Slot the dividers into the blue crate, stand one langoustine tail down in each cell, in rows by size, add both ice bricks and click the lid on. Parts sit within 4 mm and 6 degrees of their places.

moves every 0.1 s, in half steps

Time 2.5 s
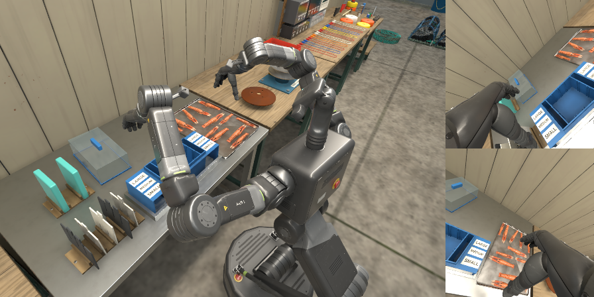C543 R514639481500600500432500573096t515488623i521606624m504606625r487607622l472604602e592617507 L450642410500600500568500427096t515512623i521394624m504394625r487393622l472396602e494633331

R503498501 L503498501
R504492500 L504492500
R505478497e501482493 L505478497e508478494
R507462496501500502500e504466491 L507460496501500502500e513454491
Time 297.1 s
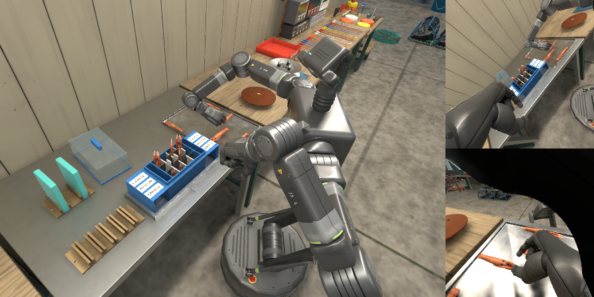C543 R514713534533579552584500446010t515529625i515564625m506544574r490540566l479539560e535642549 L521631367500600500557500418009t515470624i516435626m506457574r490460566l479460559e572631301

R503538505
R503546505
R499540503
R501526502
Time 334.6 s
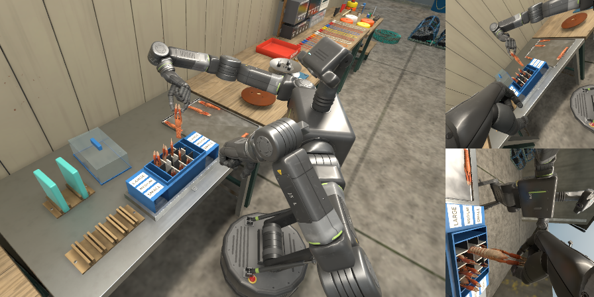C543 R468649460490571430599500487011t515529624i515565625m506545565r490542557l479541552e517632517 L521631367500600500557500418009t515470624i516435626m506457574r490460566l479460559e572631301

R499520503495500496500
R497544504490500494500
R497570504e498542510
R499580503e504538516
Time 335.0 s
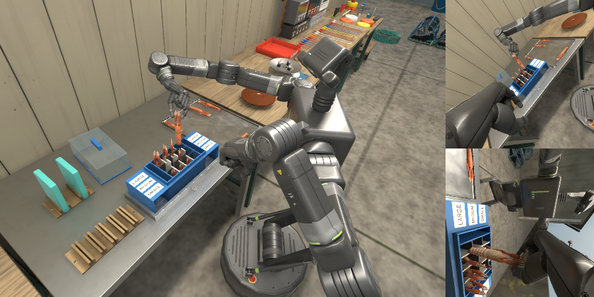C543 R467659460492568427599497487011t515529624i515565626m506545565r490542557l479541552e516637518 L521631367500600500557500418009t515470624i516435626m506457574r490460566l479460559e572631301

R502588504
R504588503
R502586504
R501582502
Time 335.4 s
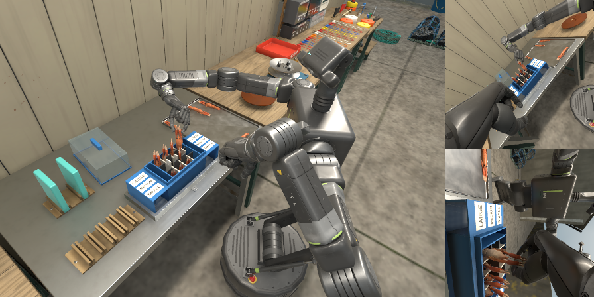C543 R467677460492568427599497487011t515529624i515565626m506545565r490542557l479541552e517647520 L521631367500600500557500418009t515470624i516435626m506457574r490460566l479460559e572631301

R501568502e501528497
R503548501
R503524501
R504510503
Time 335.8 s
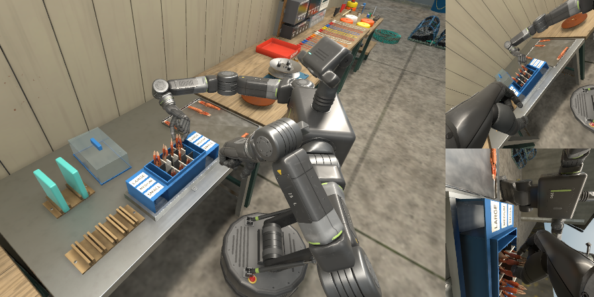C543 R467686460492568427599497487011t515529624i515565626m506545565r490542557l479541552e517651520 L521631367500600500557500418009t515470624i516435626m506457574r490460566l479460559e572631301

hold
hold
R501496502
hold
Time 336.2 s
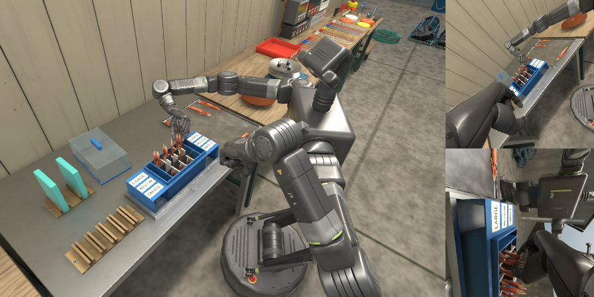C543 R467686460492568427599497487011t515529624i515565626m506545565r490542557l479541552e517651520 L521631367500600500557500418009t515470624i516435626m506457574r490460566l479460559e572631301

hold
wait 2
R501500502
R501502502
R502504504
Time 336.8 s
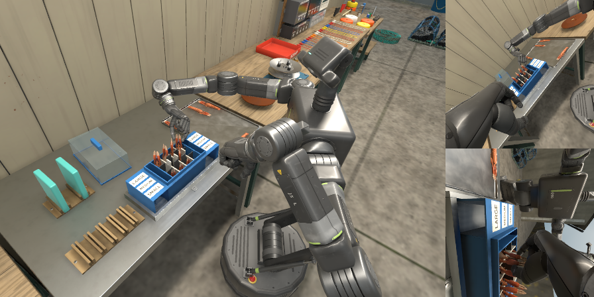C543 R467686460492568427599497487011t515529624i515565626m506545565r490542557l479541552e517652519 L521631367500600500557500418009t515470624i516435626m506457574r490460566l479460559e572631301

hold
hold
hold
R503498501
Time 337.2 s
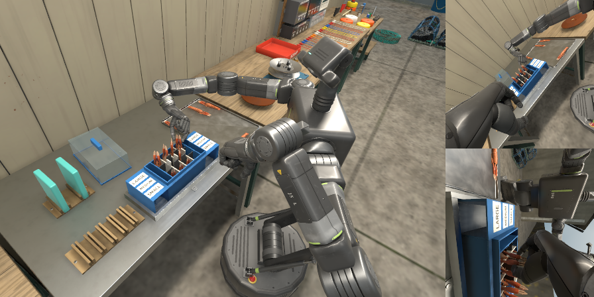C543 R467687460492568427599497487011t515529624i515565625m506545565r490542557l479541552e517652519 L521631367500600500557500418009t515470624i516435626m506457574r490460566l479460559e572631301

hold
hold
hold
R501500502
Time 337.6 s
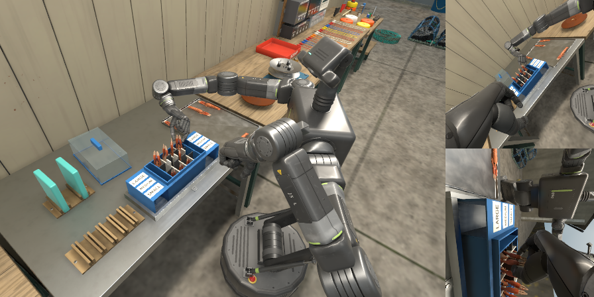C543 R467687460492568427599497487011t515529624i515565626m506545565r490542557l479541552e517652519 L521631367500600500557500418009t515470624i516435626m506457574r490460566l479460559e572631301

hold
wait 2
Rt499494500i500499500l501500500
Rt500493501i500499500
Rt500493501i500499500
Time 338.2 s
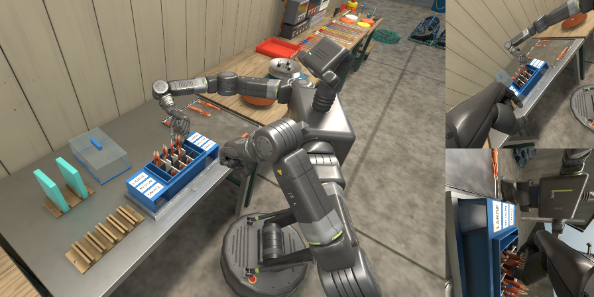C543 R467687460492568427599497487014t514526624i515565626m506545565r490542557l479542552e517652519 L521631367500600500557500418009t515470624i516435626m506457574r490460566l479460559e572631301

Rt500493500i500501500
Rt499495500i500501500
hold
Rt499498500
hold
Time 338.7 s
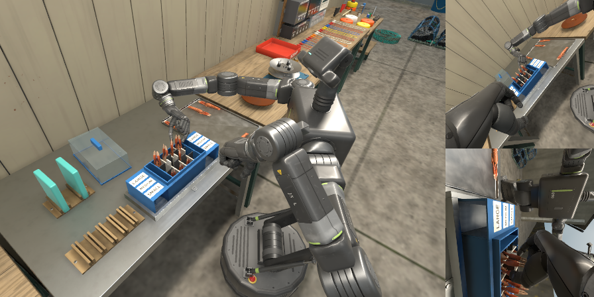C543 R467687460492568427599497487023t513517625i515566626m506545565r490542557l479542552e517652519 L521631367500600500557500418009t515470624i516435626m506457574r490460566l479460559e572631301

hold
R504498503
R505498502
R505498502
R507498501
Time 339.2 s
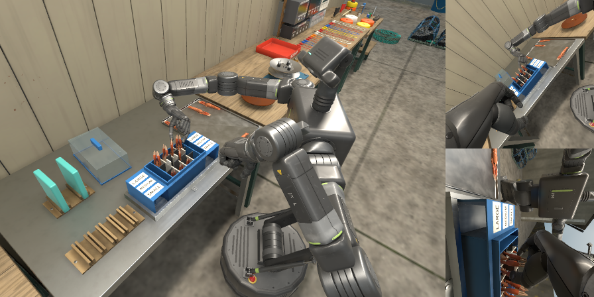C543 R468687460492568427599497487023t513517625i515566626m506545565r490542557l479542552e518652520 L521631367500600500557500418009t515470624i516435626m506457574r490460566l479460559e572631301

R507498501
R507498501
R507498501
R507498501
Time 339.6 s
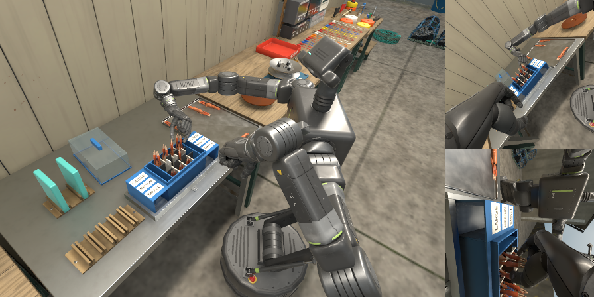C543 R469687460492568427599497487023t513517625i515566626m506545565r490542557l479542552e518652521 L521631367500600500557500418009t515470624i516435626m506457574r490460566l479460559e572631301

hold
R504494503
R501480502
R502462504
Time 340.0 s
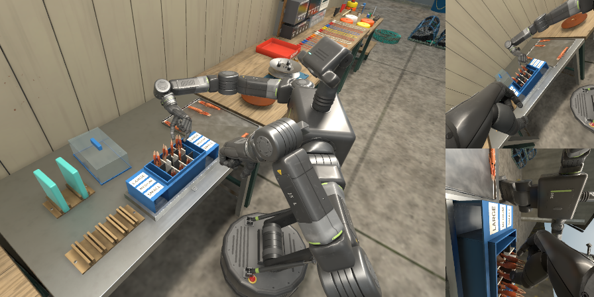C543 R469686460492568427599497487023t513517625i515566626m506545565r490542557l479542552e518652522 L521631367500600500557500418009t515470624i516435626m506457574r490460566l479460559e572631301

R502444508503500501500
R502434517505500502500
R501434529508500503500e497454508
R501440538512500501500
